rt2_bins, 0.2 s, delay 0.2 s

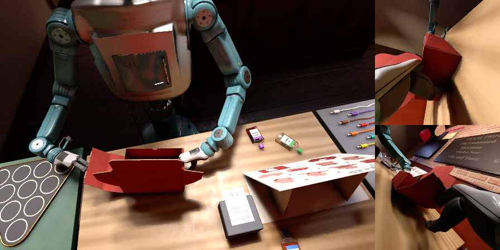R 452 -245 72, 37 61 -70, 36 60 71, 54, tips 16 14 124, 21 82 125, 4 84 125. L 481 114 21, 52 -33 -78, 4 93 -37, 5, tips 16 -40 122, 21 -58 123, 4 -60 126. Base. Camera 785 153 808, -57 0 -82, 8 100 -6

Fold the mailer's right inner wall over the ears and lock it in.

0 132 146 134 130 124 136 92 128 128 128 127 129 128 128 128 128 127 128 128 136 126 127 255 128 128 128 128 128 128 128 128 128 128 128 128
